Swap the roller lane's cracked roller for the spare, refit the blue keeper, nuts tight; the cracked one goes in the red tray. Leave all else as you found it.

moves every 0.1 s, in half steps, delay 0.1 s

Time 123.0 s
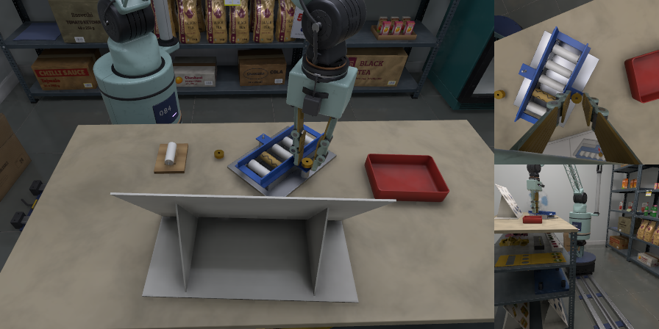C546 R538644397500600500581500441033e472488463

R500500500500582500500
R500500500500582500500
R500500500500582500500
R500500500500582500500
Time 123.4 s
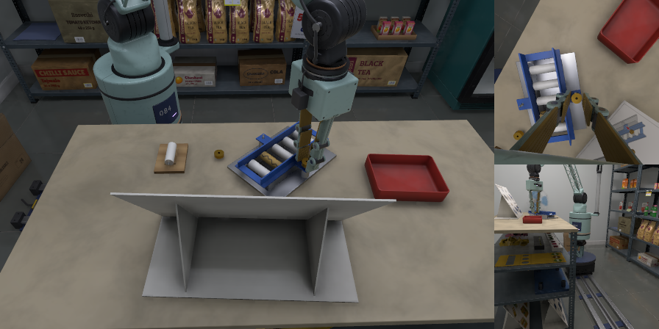C546 R538644397500600500531500405033e472488463

R500500500500582500500
R500500500500582500500
R500500500500580500500
R500500500500582500500
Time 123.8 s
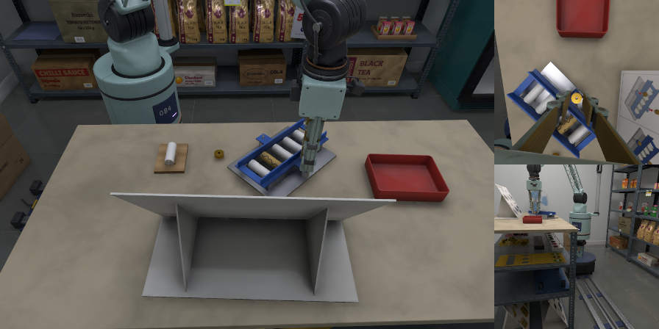C546 R538644397500600500471500404033e472488463

R500500500500582500500
R500500500500582500500
R500500500500582500500
R500500500500582500500
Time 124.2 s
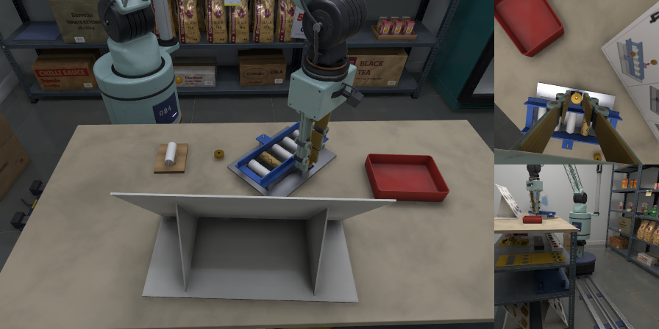C546 R538644397500600500420500440033e472488463

R500500500500580500500
R500500500500582500500
R500500500498582499500
R500500500498582499500
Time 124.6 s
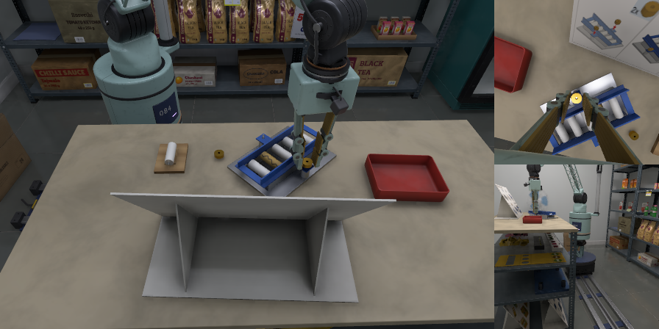C546 R538644397500600500400500497033e472488463

R500500500500582500500
R500500500500582500500
R500500500500582500500
R502498501500582500500
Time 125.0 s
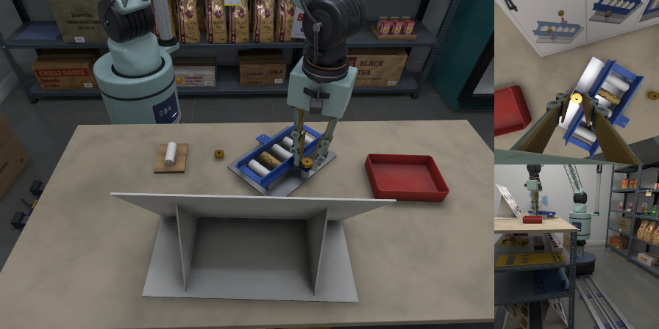C546 R538644397500600500417500556033e472488463

R500500500500580500500
R500500500500580500500
R500500500500582500500
R500502500500582500500
